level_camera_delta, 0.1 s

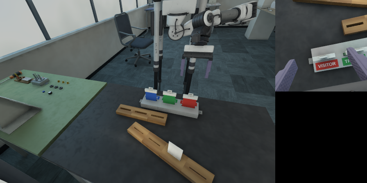R 222 309 486, -18 85 -49, -94 1 34, 90. Base. Camera 523, -6 62 78, 100 9 0

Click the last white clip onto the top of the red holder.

done
